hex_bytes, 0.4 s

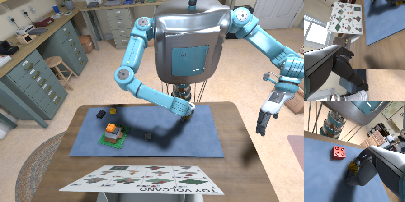R 137 679 487, 0 100 0, 71 0 70, 16, tips 17 23 107, 18 65 108, 7 44 67. L 420 529 328, 20 94 -28, 81 0 58, 96, tips 15 12 123, 21 -106 124, 4 -106 125. Base. Camera 685, -6 73 68, 100 9 0

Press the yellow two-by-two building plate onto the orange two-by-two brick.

800801743800800800FC08008008008008008008008007EE800800800800800800000800800800800800800800800800800800800
